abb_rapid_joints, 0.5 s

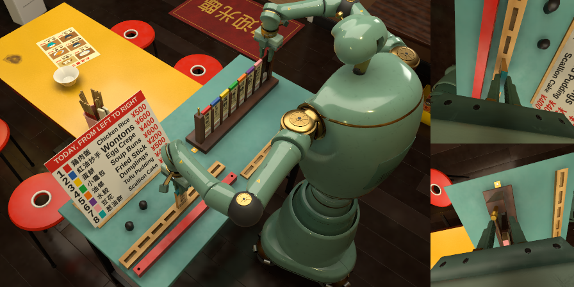R joints 105 18 -97 81 -116 104 -73, 538 -65 978, 0 0 -100, -97 -24 0, 31. L joints 95 116 -96 115 117 -97 -48, 250 570 922, 0 0 -100, 97 24 0, 11. Torso joints 295. Base. Camera -372 894 2119, 47 -36 -80, -60 -80 1
T_ROB_R: MoveAbsJ [105.3,17.5,-97.0,81.2,-116.0,104.0,-73.5], vmax, fine, tool0;
T_ROB_R: g_MoveTo 30.8;
T_ROB_L: MoveAbsJ [95.2,115.8,-95.8,114.8,116.9,-97.0,-47.6], vmax, fine, tool0;
T_ROB_L: g_MoveTo 10.8;
Set_torso [294.7];
Set_base [0.0,0.0,0.0];

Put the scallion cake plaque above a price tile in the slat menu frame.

T_ROB_R: MoveAbsJ [109.5,18.6,-96.5,81.5,-114.0,107.5,-76.1], vmax, fine, tool0;
T_ROB_L: MoveAbsJ [95.5,115.0,-88.1,114.1,124.9,-107.3,-42.8], vmax, fine, tool0;
T_ROB_L: g_MoveTo 0.0;
Set_torso [297.6];
Set_base [-0.2,0.1,0.0];
